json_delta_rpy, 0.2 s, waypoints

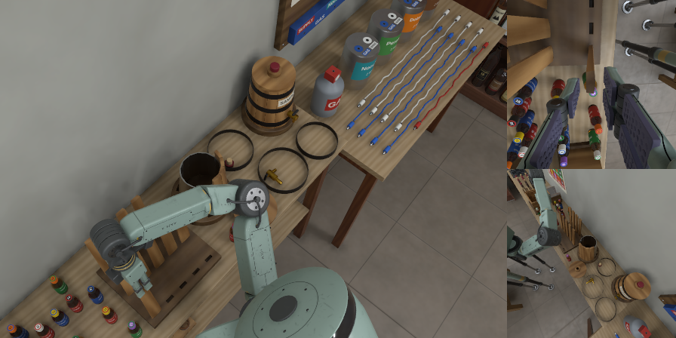R 422 276 214, -13 -8 -99, -85 -51 15, 27. Base. Camera -23 193 1496, 46 -21 -86, -33 -94 6

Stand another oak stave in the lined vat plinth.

{"arm": {"position": {"x": 0.4, "y": 0.6, "z": 0.1}, "rotation": {"roll": 0.4, "pitch": 0.2, "yaw": 0.2}}, "base": {"forward": 0.1, "left": -0.2, "turn_left": 0.0}}
